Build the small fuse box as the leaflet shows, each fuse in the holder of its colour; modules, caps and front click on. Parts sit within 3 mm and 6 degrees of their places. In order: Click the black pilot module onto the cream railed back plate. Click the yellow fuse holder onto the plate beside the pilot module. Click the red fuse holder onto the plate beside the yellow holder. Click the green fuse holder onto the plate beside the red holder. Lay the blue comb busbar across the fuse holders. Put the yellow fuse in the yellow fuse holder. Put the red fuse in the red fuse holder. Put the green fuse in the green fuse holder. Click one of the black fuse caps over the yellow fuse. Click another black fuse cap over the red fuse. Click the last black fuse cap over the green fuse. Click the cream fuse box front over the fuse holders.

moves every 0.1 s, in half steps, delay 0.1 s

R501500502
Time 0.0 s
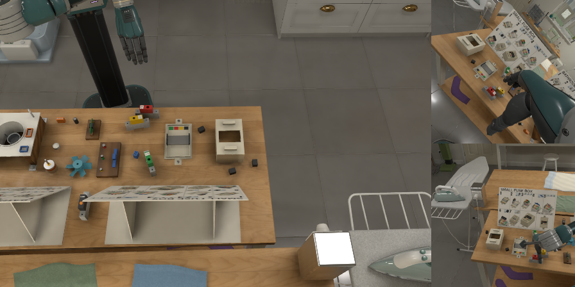C561 R440727468500600500533500406096t515488623i521606624m504606625r487607622l472604602e365677442

Rm500498500
Ri498500500m500481499r500489501l500498501
Ri496500500m500456485r500458494l502476507
Ri495500500m502444462r502436467l506446496
Rm502457456r503448447l507438468
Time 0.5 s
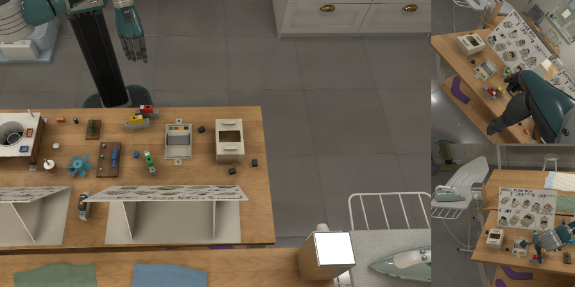C561 R440728467500600500533500406087t515488623i518605624m504574618r487579621l473591608e365677442

Ri498500500m502481468r502475456l504461454
Rl502488462
Rm500499494
Rm500500495r500501495l501500494
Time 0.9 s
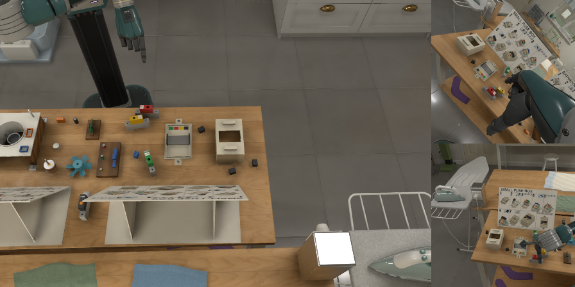C561 R440728467500600500533500406072t515488623i516605624m506544578r490539571l479539562e365677442

Rl500500498 B501502500
B502507500
R502500504 B505514501
B507522502
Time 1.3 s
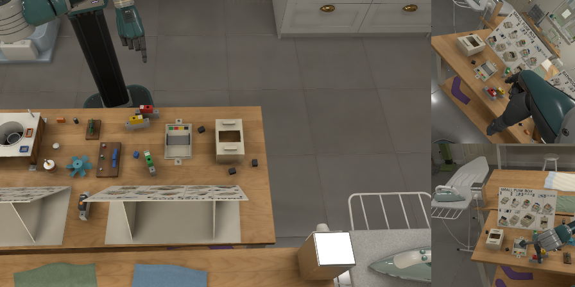C561 R442727468500600500533500406072t515488623i516605624m506544574r490540567l478539560e368677442

B510529503
B512535503
B514541503
B515546503
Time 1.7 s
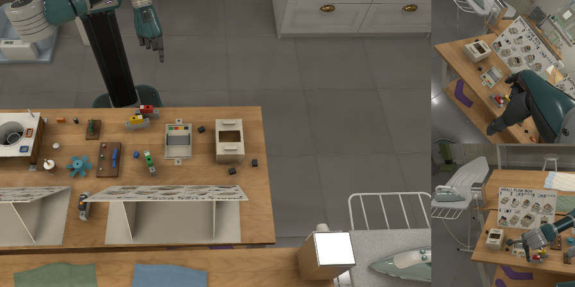C561 R459728468500600500534500406072t515488623i516605624m506544574r490540567l478539560e385677442

B517551503
B518556504
B519560504
B520562505
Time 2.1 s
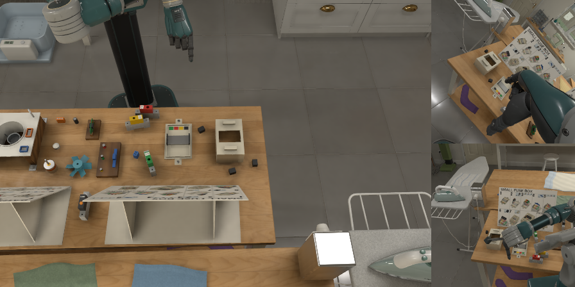C561 R481728470500600500535500406072t515488623i516605624m506544574r490540567l478539560e404677443

B521564505
B522565505
B522566504
B522566504
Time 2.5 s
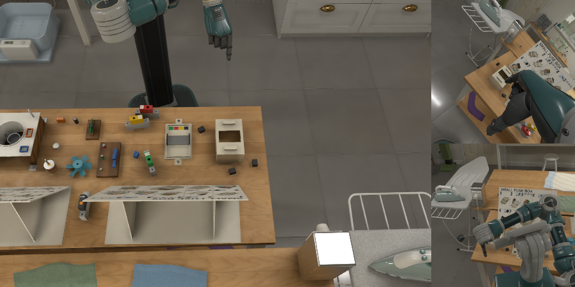C561 R511728472500600500536500407072t515488623i516605624m506544574r490540567l478539560e434677444

B521565504
B521564505
B520561505
B519558504
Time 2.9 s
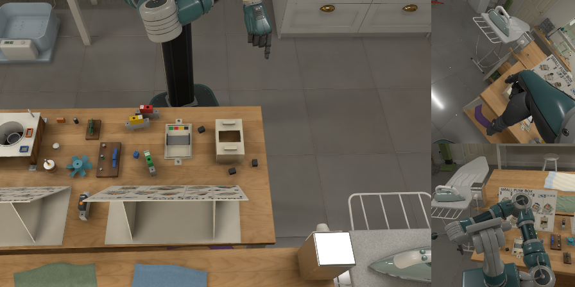C561 R546728476500600500538500407072t515488623i516605624m506544574r490540567l478539560e472677446

B518553504
B517549503
B515544503
B512538503
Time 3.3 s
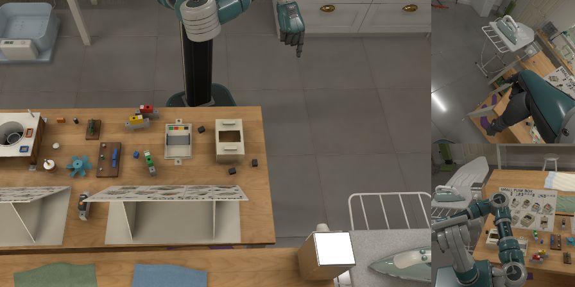C561 R567728478500600500538500408072t515488623i516605624m506544574r490540567l478539560e491677448

B510532503
B508525502
B506519501
B504512501
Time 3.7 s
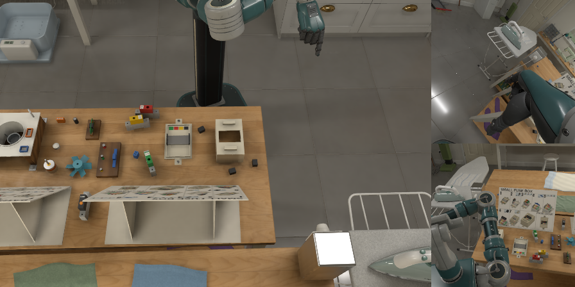C561 R582728480500600500539500408072t515488623i516605624m506544574r490540567l478539560e509677449

hold
hold
hold
hold
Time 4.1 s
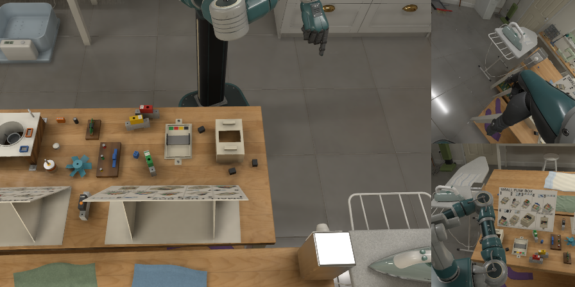C561 R582727480500600500539500408072t515488623i516605624m506544574r490540567l478539560e510677449

hold
hold
R491500493511504495500t500505501i499495501e469498489
R479500480525508488500t500511501i499489501e436502476
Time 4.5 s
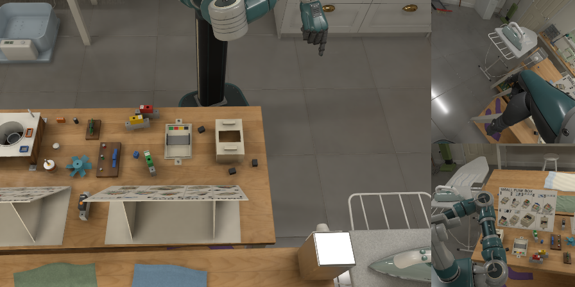C561 R582728479501600503538503408070t515489623i515604624m506544574r490540567l478539560e508677448

R463498468538512478500t500511501i500489501e401528458
R453496463551516471500t500513500i500489500
R445490460562522462500t500512501i501489501m500500499r500500499l501500499e354600454
R441484461567528453500t500502500i500498500m501500500l501500500e339620471
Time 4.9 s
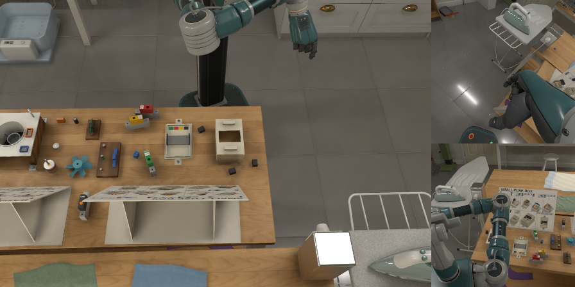C561 R574726472524590537531529409047t515504624i515589625m506544574r490540567l479539560e483689439

R443480461567530447500t500506500i500494500e332612497
R450474462564532444500t500499500i500501500
R453470459561534443500
R455470453558536442500t500498500m499500500
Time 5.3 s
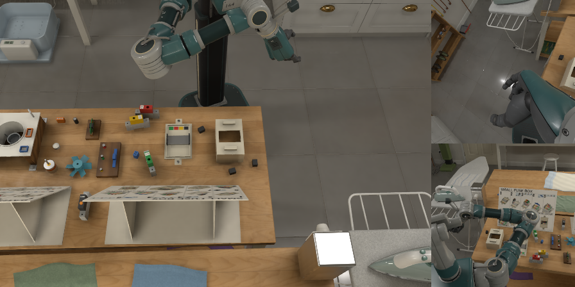C561 R564720464565547560528559424044t515506625i515587626m507544574r490540566l479539560e449710441

R455472443555540439500
R453474437550542437500
R446478431547542435500
R442482431545540434500e410516582
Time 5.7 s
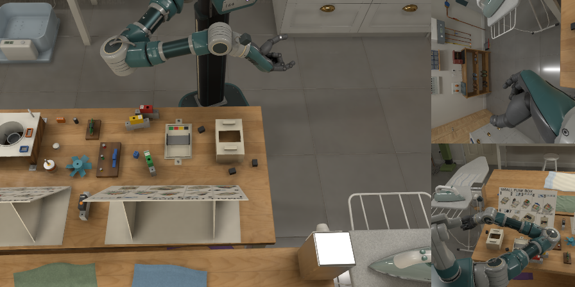C561 R554712449590489543538570439045t515505625i515588626m506544574r490540566l479539560e424722457

R446488442536534444500
R454492456526528457500
R462494464524522462500e470480532
R454494462524524458500e472472527
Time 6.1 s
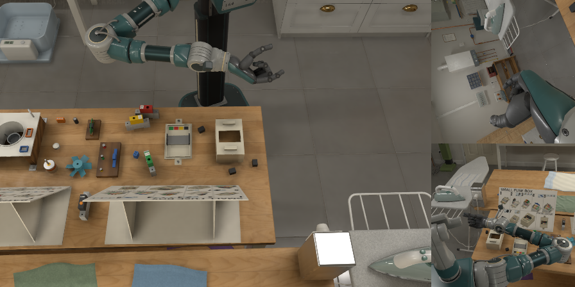C561 R543709437585451518550568446045t515505625i515588626m506544574r490540566l479539560e412720467

R430492451530532447500
R411490450537534433500
R397490449539536426500
R391490449539534426500
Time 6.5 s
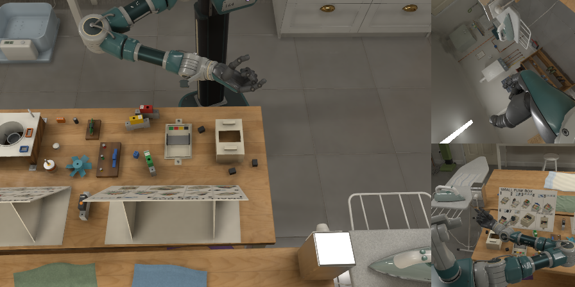C561 R526706426561422487563558448045t515505625i515588626m506544574r490540566l479539560e408718473

R389490450537530427500
R389492450537530427500
R391494449538530428500
R391498449538528428500
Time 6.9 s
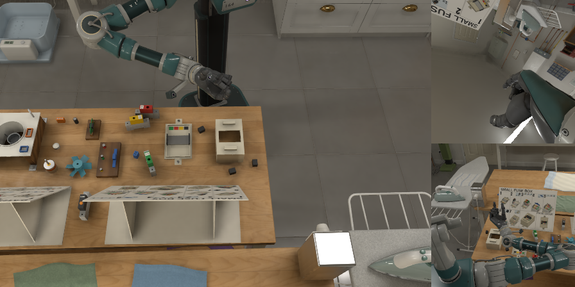C561 R500704412509412454576536445045t515505625i515588626m506544574r490540566l479539560e405718476

R390502448538526428500
R390508448540528428500
R392516447542528427500
R395524450543526426500
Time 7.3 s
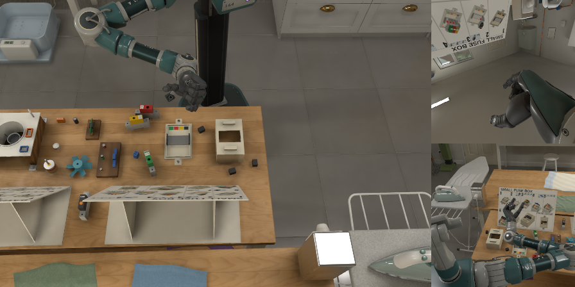C561 R471707398451444433575511435045t515505625i515588626m506544574r490540566l479539560e404716478

R399532453546526427500
R402542456548528427500
R407550462547528425500
R410558470545528425500
